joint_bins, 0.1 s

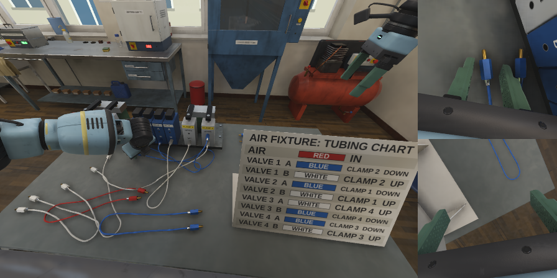R joints 132 35 -93 45 105 -104 -60, 621 -363 1190, 6 17 -98, 95 -31 0, 110. L joints 111 43 -112 94 59 -79 119, 566 346 876, 27 42 -86, 85 -52 1, 35. Torso joints 452. Base. Head 5 44. Camera 169 7 1370, 72 6 -69, 9 -100 0

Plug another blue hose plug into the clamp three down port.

128 128 128 128 128 128 128 255 128 128 128 128 128 128 128 0 128 128 128 128 128 128
